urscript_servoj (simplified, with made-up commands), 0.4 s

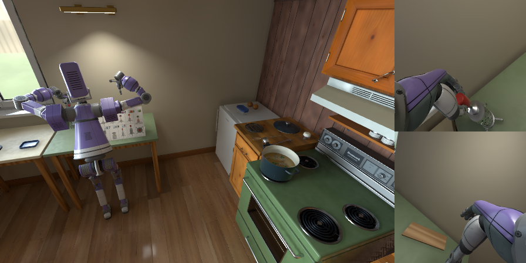R joints 145 87 -63 132 95 -97 45, 358 -307 383, 17 0 -98, 98 0 17, 96, tips 15 -12 123, 21 106 124, 4 106 125, -13 107 122. L joints 141 55 -109 102 82 -58 38, 575 207 215, 0 1 -100, -97 24 1, 21, tips 16 -29 124, 24 -66 125, 5 -64 125, -10 -42 56. Torso joints 425. Base. Camera -1569 -266 1039, 77 -35 -53, -41 -91 2
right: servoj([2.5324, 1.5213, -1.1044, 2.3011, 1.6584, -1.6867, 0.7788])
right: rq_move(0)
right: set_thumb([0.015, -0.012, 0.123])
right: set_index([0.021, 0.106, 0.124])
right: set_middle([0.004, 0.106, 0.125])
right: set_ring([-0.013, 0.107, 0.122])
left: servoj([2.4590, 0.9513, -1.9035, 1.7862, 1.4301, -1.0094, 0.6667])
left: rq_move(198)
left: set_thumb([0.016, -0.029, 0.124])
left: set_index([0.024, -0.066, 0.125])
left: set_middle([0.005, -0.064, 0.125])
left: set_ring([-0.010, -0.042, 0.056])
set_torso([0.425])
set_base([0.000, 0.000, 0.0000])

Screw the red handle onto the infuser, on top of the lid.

right: servoj([2.5310, 1.5192, -1.1061, 2.3001, 1.6562, -1.6863, 0.7791])
left: servoj([2.2616, 0.9321, -1.6918, 1.4696, 1.9963, -1.0690, -0.5164])
left: rq_move(237)
left: set_thumb([0.017, -0.055, 0.114])
left: set_index([0.021, -0.050, 0.120])
left: set_middle([0.005, -0.051, 0.119])
set_base([0.000, 0.000, 0.0002])
